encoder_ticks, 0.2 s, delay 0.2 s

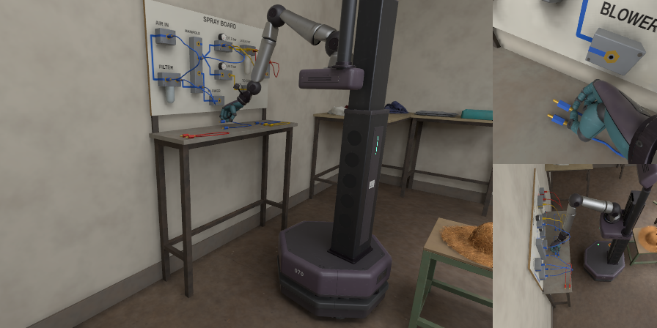R joints -11 64 8 100 -24 -25 35, 550 238 808, -7 38 -92, 98 17 0, 0, tips 18 35 106, 19 50 108, 7 44 64, -10 42 57, -22 41 52. Torso joints 762. Base. Camera -670 1207 996, 71 -66 -25, -67 -74 2
1924,2781,2138,3184,1778,1761,2445,0,18,35,106,19,50,108,7,44,64,-10,42,57,-22,41,52,762,0,0,2048

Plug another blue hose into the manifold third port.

2012,2714,2203,3361,1775,1719,2505,0,18,39,104,20,44,104,7,45,64,-10,42,57,-21,41,52,762,0,0,2048
